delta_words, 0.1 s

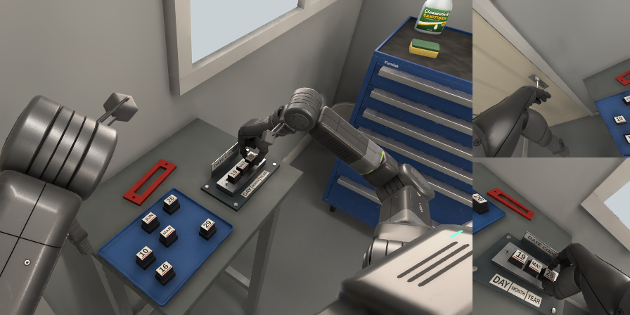R 75 617 660, 0 100 0, -79 -1 61, 11, tips 15 28 125, 16 63 126, 7 44 65, -10 41 57, -22 41 52. L -223 394 266, 0 100 0, 92 0 -38, 96, tips 15 12 123, 21 -106 124, 4 -106 125, -13 -107 122, -28 -104 102. Camera 662, 4 68 73, 100 -6 0

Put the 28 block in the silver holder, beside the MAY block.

R right 0 open 9t500492500i500509500m500501503r500500502l500499502 L right 0 tipaway 0
